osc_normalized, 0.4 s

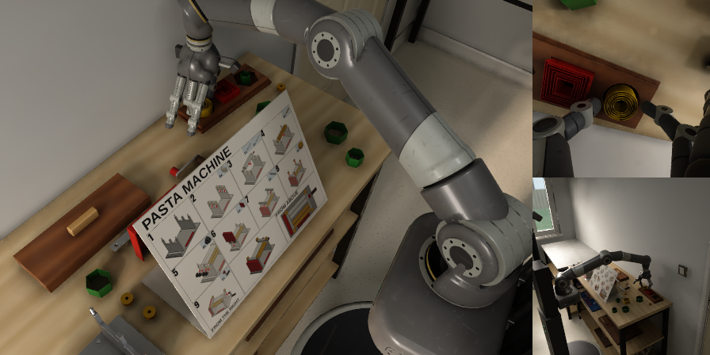R 766 -208 50, 0 4 -100, -14 99 4, 60, tips 0 -43 176, 30 120 161, 0 40 178, -30 120 161. Base. Camera 199 518 915, 27 -55 -79, -86 -50 5

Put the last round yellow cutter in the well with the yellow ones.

[0.001, 0.000, 0.043, 0.000, 0.000, 0.000, 0.19, 0.000, 0.000, 0.000, 0.000, 0.010, -0.011, 0.000, 0.000, 0.000, 0.000, 0.007, -0.007, 0.000, 0.000, 0.000]
